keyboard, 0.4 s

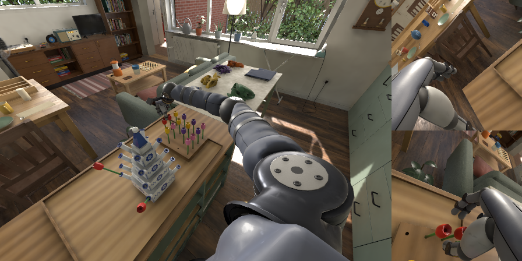R -185 521 684, 1 100 0, -61 0 79, 46, tips 15 16 125, 24 77 125, 6 78 126, -10 40 66, -22 39 59. L -553 252 42, 0 100 0, 72 0 -70, 96, tips 15 12 123, 21 -106 124, 4 -106 125, -13 -107 122, -28 -104 102. Base. Head -46 43. Camera 706, 0 68 73, 100 0 0

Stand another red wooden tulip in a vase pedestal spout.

R> a1 f31 e1 j1 x11 thumb 0 5 0 index 0 -5 0 middle 0 -7 0
